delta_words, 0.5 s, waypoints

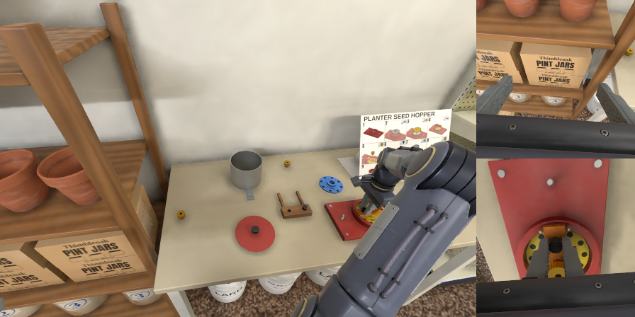R 452 623 471, 0 100 0, -14 0 99, 16. L -459 410 102, -17 57 80, 98 4 18, 110. Base. Camera 1548, 0 64 77, 100 0 0

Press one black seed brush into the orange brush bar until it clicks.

R up 3 away 1 tipaway 0 close 1 L right 0 B500500500
